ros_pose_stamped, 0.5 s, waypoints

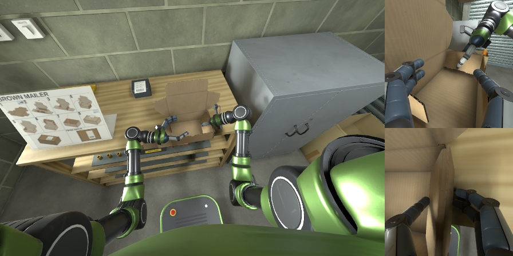R 541 -191 33, 46 20 -86, 17 -98 -13, 46, tips 0 -46 145, 12 21 147, -12 13 147. L 517 -15 90, 42 -90 -5, -90 -42 -7, 95, tips 0 57 145, 12 -55 147, -12 -55 147. Base. Head -10 57. Camera 100 -12 694, 54 -9 -84, -17 -99 0
right_pose: {position: {x: 0.5406, y: -0.1907, z: 0.0335}, orientation: {x: -0.963, y: -0.066, z: -0.245, w: 0.087}}
right_gripper: {position: 0.0457}
right_thumb: {thumb_x: 0.0000, thumb_y: -0.0456, thumb_z: 0.1450}
right_index: {index_x: 0.0115, index_y: 0.0214, index_z: 0.1468}
right_middle: {middle_x: -0.0115, middle_y: 0.0130, middle_z: 0.1466}
left_pose: {position: {x: 0.5169, y: -0.0150, z: 0.0896}, orientation: {x: 0.597, y: -0.411, z: 0.594, w: 0.348}}
left_gripper: {position: 0.0947}
left_thumb: {thumb_x: 0.0000, thumb_y: 0.0570, thumb_z: 0.1451}
left_index: {index_x: 0.0115, index_y: -0.0549, index_z: 0.1465}
left_middle: {middle_x: -0.0115, middle_y: -0.0547, middle_z: 0.1471}
base: {forward: 0.0000, left: 0.0000, turn_left: 0.000}
head: {pan: -0.171, tilt: 0.989}

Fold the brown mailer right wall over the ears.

right_pose: {position: {x: 0.5386, y: -0.1943, z: 0.0286}, orientation: {x: -0.976, y: -0.011, z: -0.216, w: 0.002}}
right_gripper: {position: 0.0000}
right_thumb: {thumb_x: 0.0000, thumb_y: -0.0124, thumb_z: 0.1380}
right_index: {index_x: 0.0115, index_y: -0.0017, index_z: 0.1374}
right_middle: {middle_x: -0.0115, middle_y: -0.0092, middle_z: 0.1357}
left_pose: {position: {x: 0.5180, y: -0.0155, z: 0.0829}, orientation: {x: 0.587, y: -0.409, z: 0.605, w: 0.350}}
left_thumb: {thumb_x: 0.0000, thumb_y: 0.0570, thumb_z: 0.1461}
left_index: {index_x: 0.0115, index_y: -0.0556, index_z: 0.1462}
left_middle: {middle_x: -0.0115, middle_y: -0.0547, middle_z: 0.1461}
base: {forward: 0.0000, left: 0.0001, turn_left: 0.000}
